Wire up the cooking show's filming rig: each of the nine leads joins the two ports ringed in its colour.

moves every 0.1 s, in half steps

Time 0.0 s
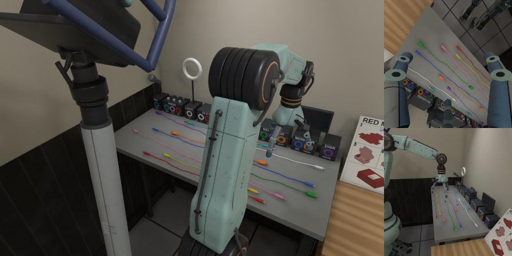C533 R578631419500600500404500530142t500418647i571541647m429541647e527545352

hold
B500501500
B501503499
B503506498
B504509497
B505512496
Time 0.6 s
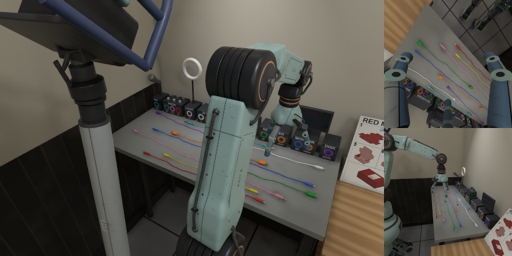C533 R576631420500600500405500530142t500418647i571541647m429541647e525545354

B506515496
B508518495
B509521494
B510523493
B511525492
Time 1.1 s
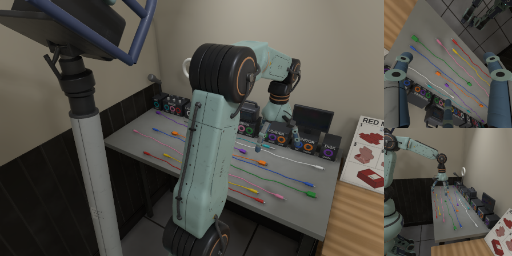C533 R570631426500600500405500532142t500418647i571541647m429541647e518545361

B512528491
B513530491
B514531491
B514533490
B515534489
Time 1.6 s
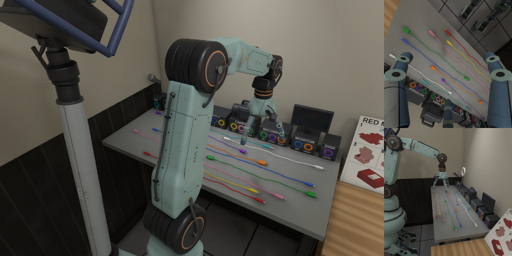C533 R559631436500600500406500535142t500418647i571541647m429541647e505545373

B516536489
B516537489
B517539488
B517539488
B517539488
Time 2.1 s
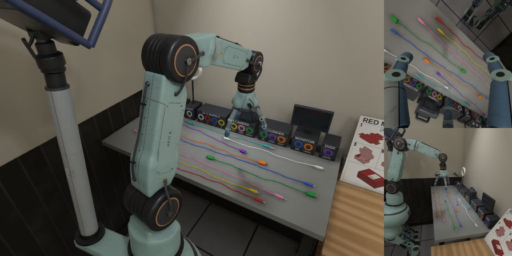C533 R547631449500600500408500539142t500418647i571541647m429541647e490545388

B517539488
B517539488
B517539488
B517538488
B516537489
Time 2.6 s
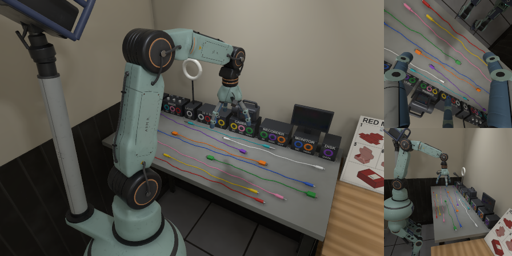C533 R535631463501600500410500544142t500418647i571541647m429541647e476545405

B516537489
B515535489
B515533490
B514532490
B513530491
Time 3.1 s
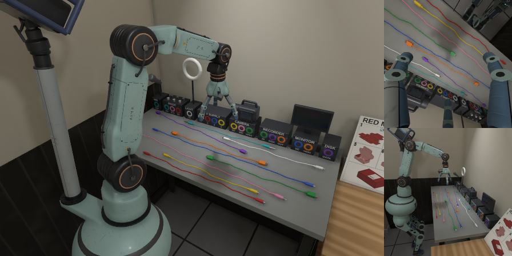C533 R525631476500600500412500547142t500418647i571541647m429541647e463545420

B512528491
B511525492
B510524493
B509521494
B508518495
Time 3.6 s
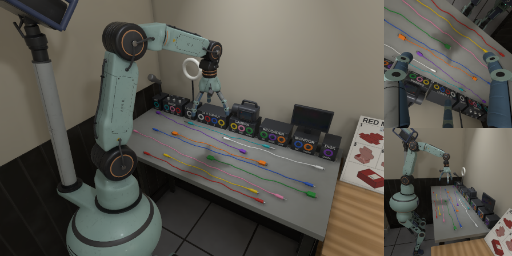C533 R518631486501600500413501550142t500418647i571541647m429541647e454545431

B507516495
B505513496
B504509497
B503506498
B501504499
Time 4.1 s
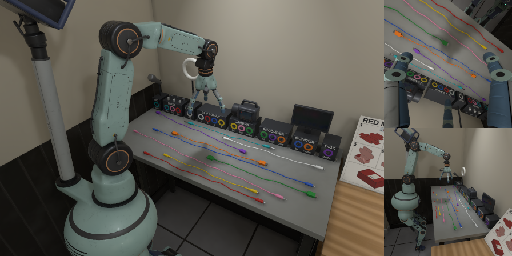C533 R515631490501600500414501551142t500418647i571541647m429541647e451545437

hold
hold
hold
hold
hold
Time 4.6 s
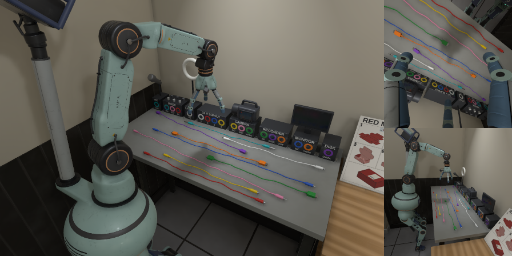C533 R515631490500600500414500551142t500418647i571541647m429541647e450545437

hold
hold
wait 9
R497506508500498500500t500504500i496498500m504498500
R492514519502496501500t500512500i490494500m510494500
R483526537502492504500i490494500m510494500
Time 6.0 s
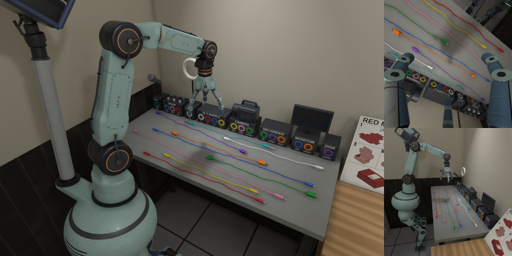C533 R514632492500600500413500550137t500423647i566538647m434538647e451545438

R474536553502490504500t500510499i491495499m509495499
R468548568504486505500t500506500i497498500m503498500
R464554577505484506500t500504500i497498500m503498500
R460558582505484506500t500506502i484491501m516491501
R462558584505484506500t500499500i498499500m502499500
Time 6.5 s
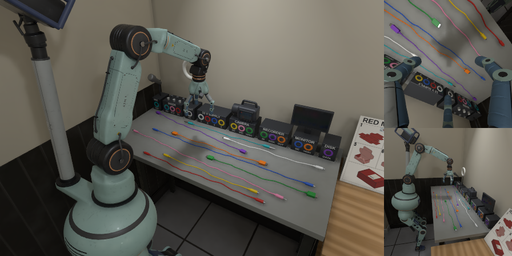C533 R505646511495600503408494538112t500435647i555532647m445532647e456550448

R461558581505484506500t500506501i489494501m511494501
R460560582506484505500t500498499i507504499m493504499
R460558582508484506500t500499499
R461556581508482506500
R463558582506482505500
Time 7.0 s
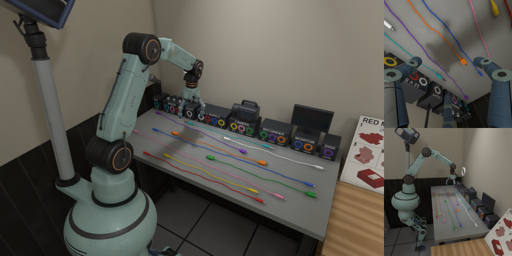C533 R494661533489599506403488522113t500435647i555532647m445532647e460560464

R462558584508484506500
R462558584508484506500
R464554577506484505500
R468550568506486505500
R475540556508490503500
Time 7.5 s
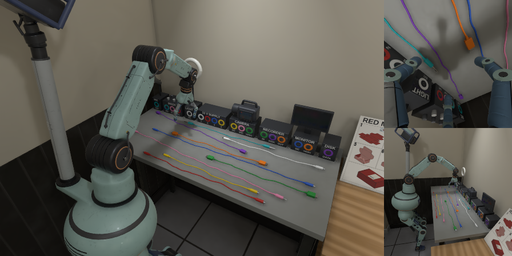C533 R483677555483598509402482506114t500435647i557533647m443533647e462575480

R483526537506494502500
R489516522503496502500
R493508513502498501500
R497506508
R499502504
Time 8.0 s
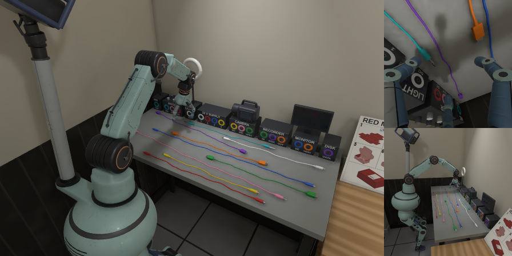C533 R480681561481598510402481502114t500435647i557533647m443533647e462580484

hold
hold
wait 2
R504508505
R509518511503500500500
R512528514
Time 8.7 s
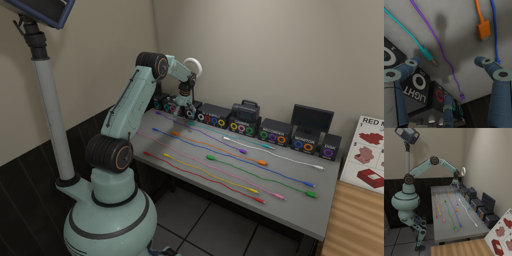C533 R482684563481598512402481502114t500435647i557533647m443533647e462582485

R511534513
R507532510
R504526505
R500520500
R498514496
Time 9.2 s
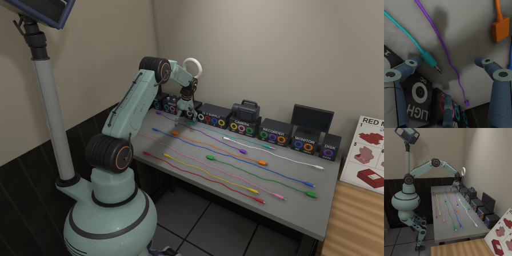C533 R483691565481598512402481502114t500435647i557533647m443533647e464588488

R496506492
R493502490
R491500486
R491500486
R494494491
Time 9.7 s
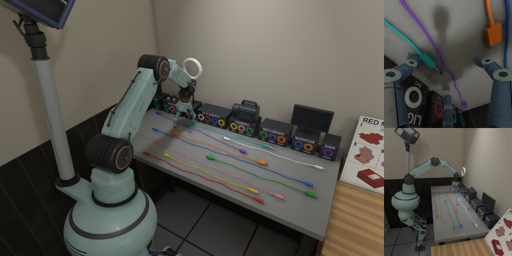C533 R481692562481598512402481502114t500435647i557533647m443533647e463585487

R498488499
R500490500
R502492501
hold
hold
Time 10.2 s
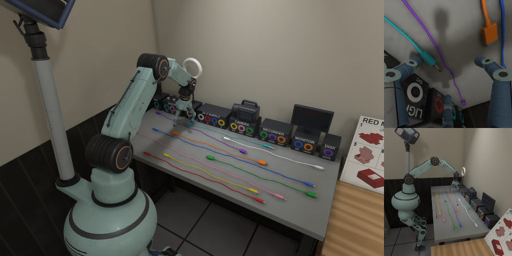C533 R481689562481598512402481502114t500435647i557533647m443533647e463584486

hold
R498498499t500515500i490494500m510494500
R498494499
R498488499i490494500m510494500
R500482497i490494500m510494500
R498476496i490494499m510494499
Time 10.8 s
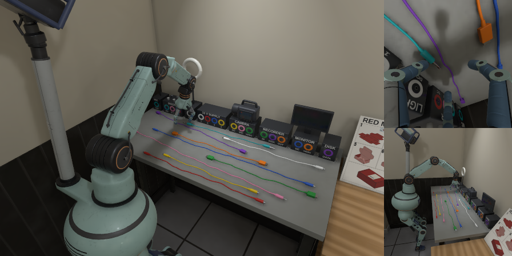C533 R481686561481598512402481502084t500449647i543525647m457525647e462582485

R499474494t500502500i490494496m510494496
R507476493498502499500t500505500i489494491m511494491
R517478490498504499500t500511494i488494487m512494487
R523486489497504498500t500512492i490494490m510494490
R524494490497506498500t500511489i491495494m509495494
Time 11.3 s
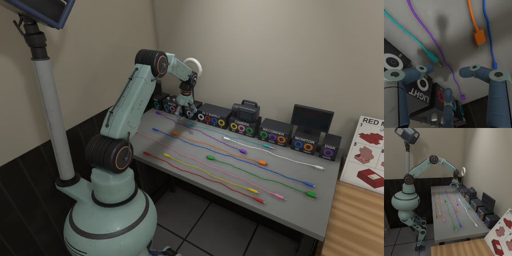C533 R484681559483598511402482505050t500462640i526515634m474515634e462579483

R526500492498506496500t500512491i492495498m508495498
R527502490498506496500t500509494i495497500m505497500
R525502489t500507497i497498500m503498500
R525502489498504499500t500505499
R524502490497506498500t500498501i499499499m501499499
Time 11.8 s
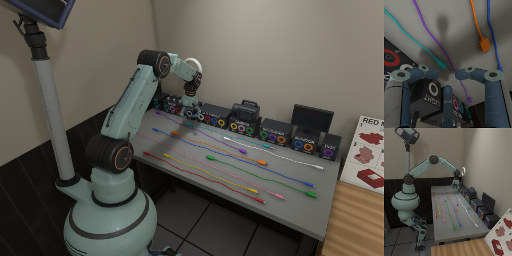C533 R491681556486598510402485510032t500474633i520512633m480512633e465579482

R519500494t500504497i491495495m509495495
R514500495498502499500t500504500i499500500m501500500
R511500495t500507497i494497497m506497497
R507500497t500502501i504502502m496502502
R504500498500502500500t500500501
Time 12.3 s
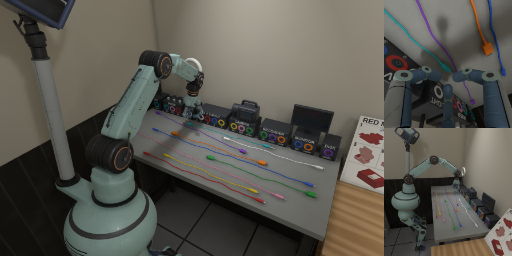C533 R495681555487599509402486512023t500478632i516509631m484509631e466580481

R503500500
R503500500
hold
hold
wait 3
R503508502501498498500
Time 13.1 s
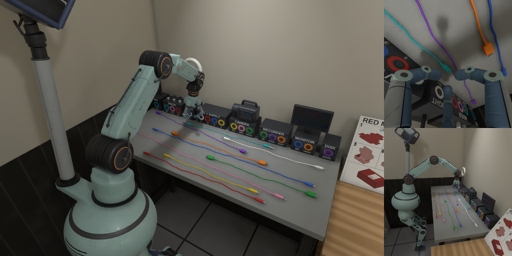C533 R495681555487599509402486513028t500478633i519511632m481511632e467580481

R505520506502496497500
R511538513504492495500
R513550517504490495500
R509554514505492496500
R507546510504496498500
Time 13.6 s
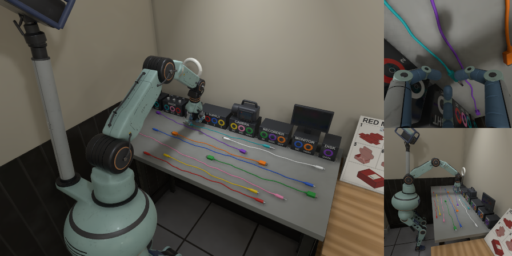C533 R498693558489599512401489505028t500478633i519511632m481511632e468586485

R505532504501498498500
R502522501
R500518500
R498516499
R500510500
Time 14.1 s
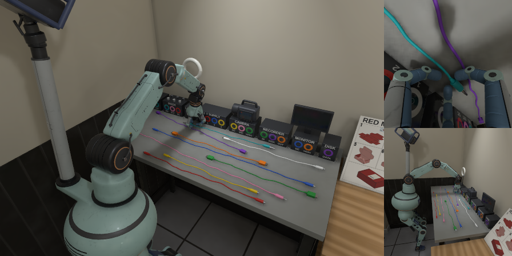C533 R498698559490599512401489505028t500478632i519511632m481511632e470590487

R500508500
Rt500499501
R497506500t500498502
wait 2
Rt500503502i496498501m504498501
Rt500504501
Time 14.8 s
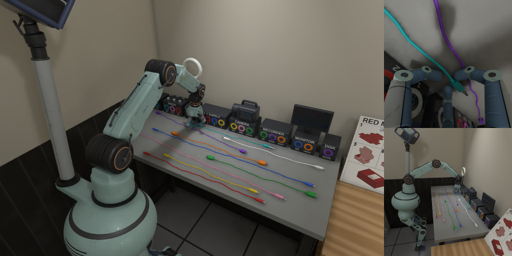C533 R498698559491599512401490505025t500480632i518510633m482510633e470590487

Ri496498500m504498500
Rt500503501i495498500m505497500
Rt500502501i496498500m505497500
Rt500502501i496498500m505497500
Rt500503501i496497500m505497499
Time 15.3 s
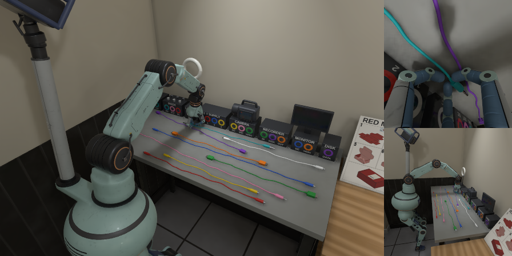C533 R498699559490599512401490505014t500485632i514508633m488507633e470590487

Rt500503501i501500500m500500499
Rt500503501
Rt500504501i501501500
hold
Rt500503501
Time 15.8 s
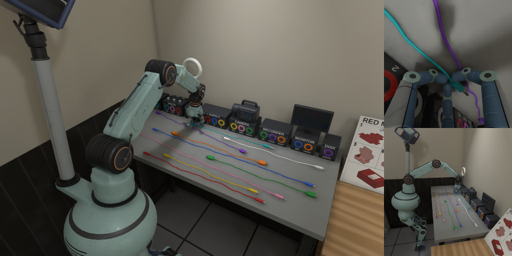C533 R498699559490599512401489505011t500491632i514508632m487507633e470591487

Rt500504501
hold
Rt500504501
Rt500504500
Rt500504500
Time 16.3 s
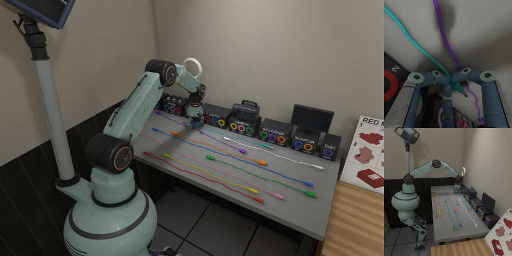C533 R498699559490599512401489505007t500496632i514508632m487507633e470591487

Rt500501500m501500500
Rt500507494i490493493m511494492
Rt500514488i480488484m521489483
Rt500519482i475485475m525486475
Rt500518484i477485477m522487478
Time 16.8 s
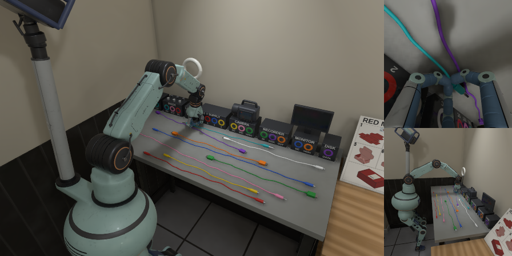C533 R498699558490599512401489505000t500499630i509507630m492505630e470591487

Ri478485479
Rm522487478
R500498500i479486479
R500492500t500517485
R500482500t500516486i480487481m521488480
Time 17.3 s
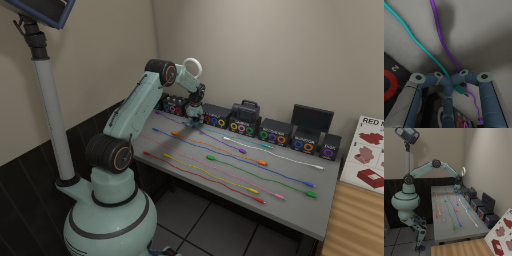C533 R498698558490599512401489505000t500500630i509507630m492505630e470590487

R500472500t500513490i484489486m517490485
R500460497t500512490i485489487m517490486
R498444496
R496434495
R496434495
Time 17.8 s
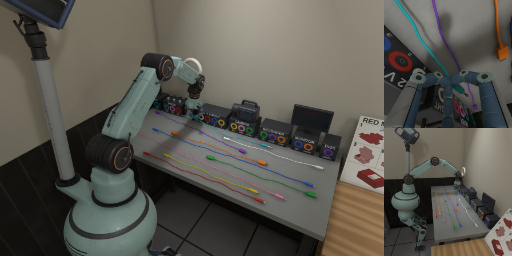C533 R497684557490599512401489505000t500499631i509507630m492505630e467583483

R498448496
R498466499
R498480499
R498488499
hold
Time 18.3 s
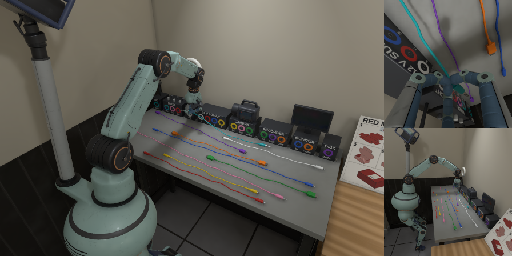C533 R497676557490599512401489505000t500499631i509507630m492505630e466578480

R500498500
hold
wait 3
R496500502500504500500
R489500505500508500500
R477500508500514500500
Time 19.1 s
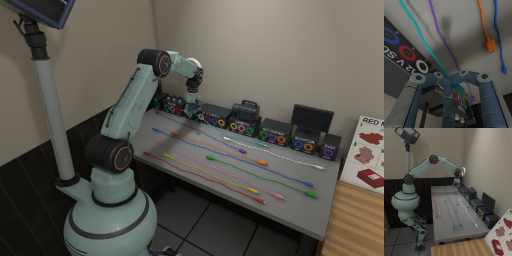C533 R495676558490599512401489509000t500499631i509507630m492505630e465578480

R465500511499520502500
R454500516499528502500
R450500518499532502500
R444502519500534503500
R443502521500536503500
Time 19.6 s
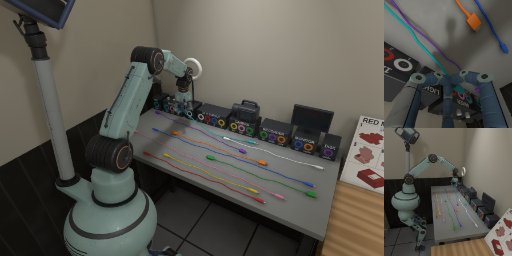C533 R482677562492599514408488537000t500499631i509507630m492505630e459576481

R444500519500536503500
R444500519500536503500
R443500521500536503500
R446500520499536504500
R446500520499536504500
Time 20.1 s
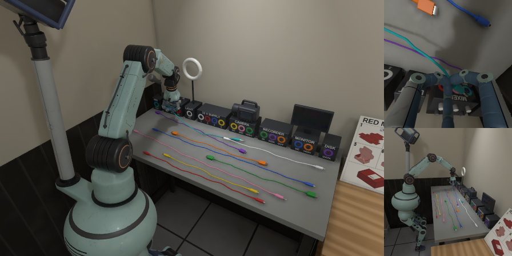C533 R467677568495599516426485566000t500499631i509507630m492505630e452574483

R444502519500534503500
R444502519502534504500
R444500519502536504500
R446500520502536504500
R443500521502536504500
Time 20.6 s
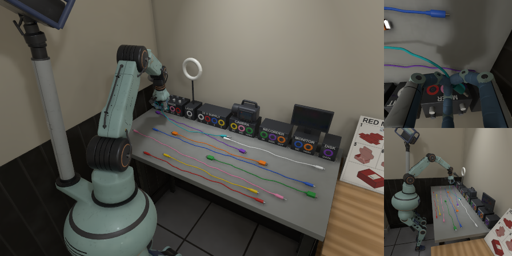C533 R452677573498598519452482586000t500499631i509507630m492505630e444574485

R444500519502536504500
R446500520502534504500
R446502520501534506500
R443502521503536507500
R442500519504536505500
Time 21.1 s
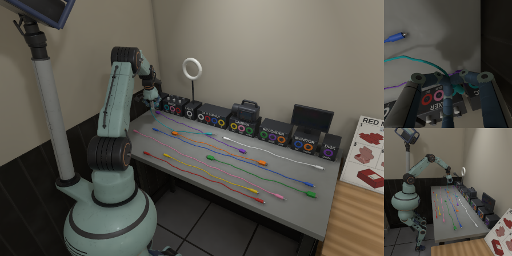C533 R436677579500598521484479597000t500499631i509507630m492505630e437576488

R444500519504534505500
R446502520504534505500
R450508521504534505500
R462524522502528504500
R475538524502522504500
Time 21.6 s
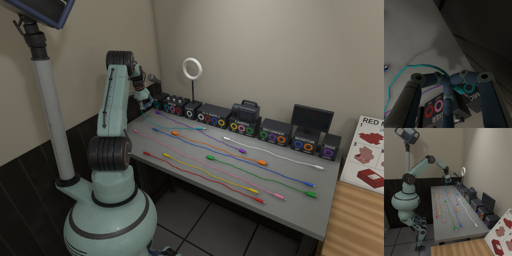C533 R424681584503597523514477596000t500499631i509507630m492505630e430581492

R491548523
R504548518502504501500
R509538511
R506524509
R502514504
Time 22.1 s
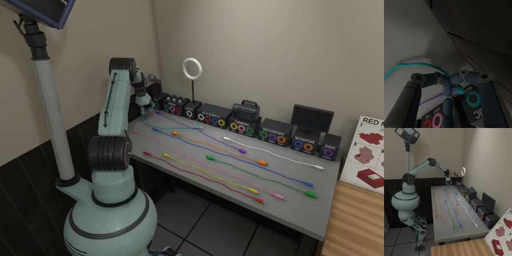C533 R424690588503597524517476596000t500499631i509507630m492505630e429589497

R500510503
hold
hold
hold
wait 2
R505498506500500497500
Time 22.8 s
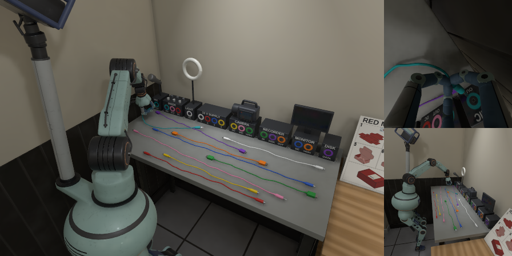C533 R424691589503597524517476596000t500499631i509507630m492505630e429590497

R511496515499498494500
R512496521499498494500
R511496523499498494500
R510498517
R508498513
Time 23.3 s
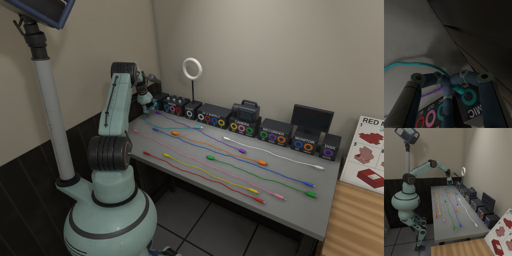C533 R427690593507597523515476596000t500499631i509507630m492505630e429595500

R506500509
R504502505
R505502504
R505500504
R502500504
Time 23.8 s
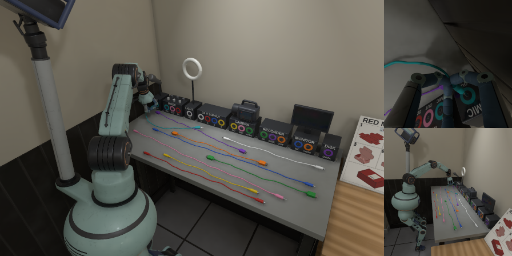C533 R429691595507597523515476596000t500499631i509507630m492505630e429597501

R502500504
R502502504
hold
R502500501
hold
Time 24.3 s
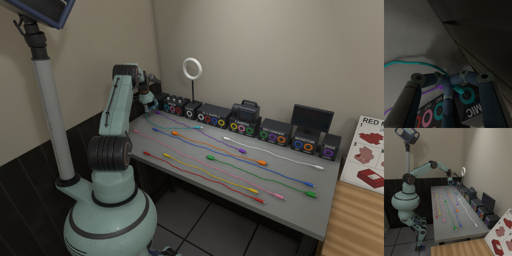C533 R429691596507597523515476596000t500499631i509507630m492505630e430598501

hold
Rt500513490i484489486
hold
hold
R502500504i484488486m517491485
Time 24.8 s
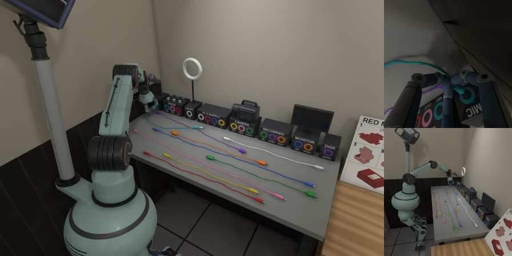C533 R429691596507597523515476596000t500500631i509508631m492504631e430598501

R504500505t500513489
R506500509501500498500
R507500510i483488485
R507500510
R509498511503500500500t500515487i481487482m520489481
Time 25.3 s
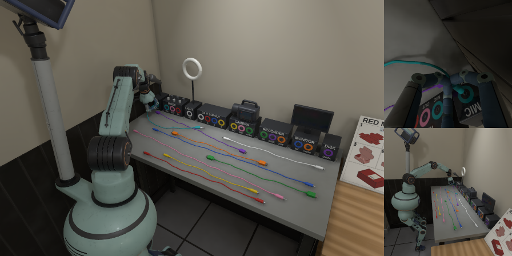C533 R430691598508597524514475596000t500500631i509507631m493504631e430600502

R509498511504500498500t500517484i479485479m522488478
R507498510t500519482i477484476m523487475
R506498512504500498500m523488475
R508500513505500496500
R509502514505500496500
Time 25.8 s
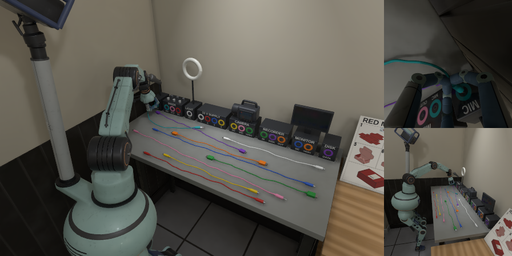C533 R431691599510596527514472595000t500500631i509507631m494502631e430601502

R511502515504500498500
R513502517504500498500
R509502514504500498500
R509500514504500498500
R512500514504500498500
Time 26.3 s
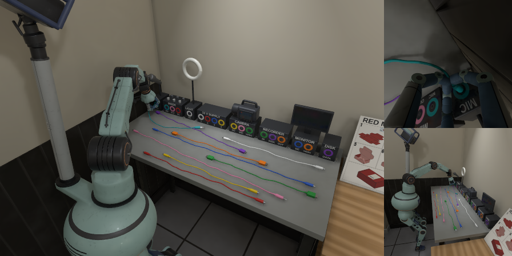C533 R432691602512595530513469594000t500500631i508507631m494501631e430601502

R511500515504500498500
R513500517504502498500
R513500517
R514500518503500500500
hold
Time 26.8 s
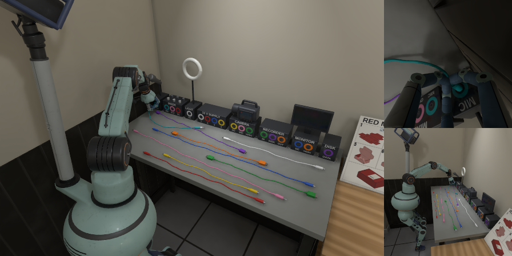C533 R433690602513594532512466593000t500498631i509506631m494500631e429601502

hold
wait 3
R514500515
R511500513
R509500509
R506500505
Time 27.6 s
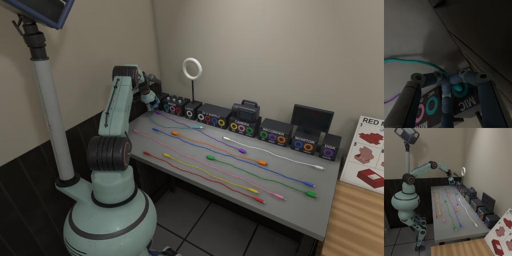C533 R433690602513593533512466593000t500499631i509506631m494500631e429600502

R504500501
R501500498
R501500498t500520482i477485476
R502500497t500519483
Rm524490475
